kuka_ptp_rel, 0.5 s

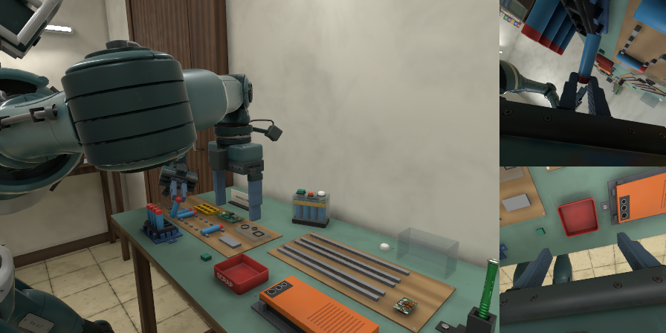R joints 114 79 -106 122 -82 93 -136, 357 -337 158, 0 0 -100, 0 -100 0, 99. L joints 63 37 -81 90 -38 62 -68, 391 -5 92, -42 -85 -30, 89 -31 -34, 17. Torso joints 345. Base. Camera 47 -775 347, 61 77 -21, 78 -62 -3

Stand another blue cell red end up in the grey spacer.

L: PTP_REL {A1 -4.04, A2 -6.87, A3 4.46, A4 -9.39, A5 3.67, A6 15.57, A7 -18.49}
L: GRIP(9.5)
